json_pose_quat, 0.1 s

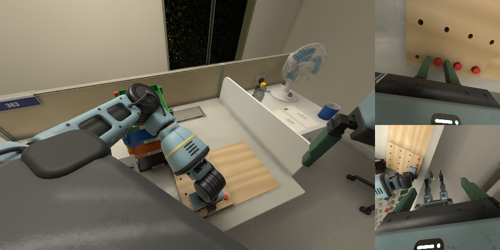R 347 -116 454, 0 0 -100, 0 -100 0, 110. L 319 88 36, 2 1 -100, 80 -61 1, 34. Base. Head 32 44. Camera 128 44 658, 61 38 -69, 53 -85 0
{"right": {"position": [0.347, -0.116, 0.454], "rotation": [0.000, -1.000, 0.002, 0.000], "gripper": 0.110}, "left": {"position": [0.319, 0.088, 0.036], "rotation": [0.002, -0.896, -0.444, -0.011], "gripper": 0.034}, "base": [0.000, 0.000, 0.000], "head": [0.560, 0.768]}

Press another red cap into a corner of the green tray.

{"left": {"position": [0.319, 0.088, 0.035], "gripper": 0.000}}
